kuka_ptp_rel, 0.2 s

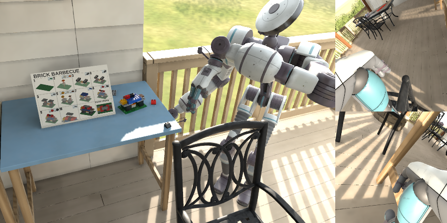R joints -9 15 28 83 85 -46 -92, 190 -506 331, 4 2 -100, 92 39 4, 28, tips 24 25 134, 24 92 135, 9 55 92. L joints 132 19 -83 108 -113 96 -94, 682 -128 1130, 0 0 -100, -100 0 0, 119, tips 21 14 152, 30 -130 154, 6 -130 154. Torso joints 391. Base. Camera 1707 310 1803, -72 -41 -56, -53 84 7

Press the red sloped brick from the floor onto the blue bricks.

R: PTP_REL {A1 0.75, A2 0.01, A3 -0.16, A4 -0.25, A5 0.68, A6 0.28, A7 -0.73}
R: GRIP(28.2)
L: PTP_REL {A1 1.55, A2 -0.15, A3 1.14, A4 -0.37, A5 0.92, A6 0.97, A7 -0.55}
SET_torso({t1 -15.8})
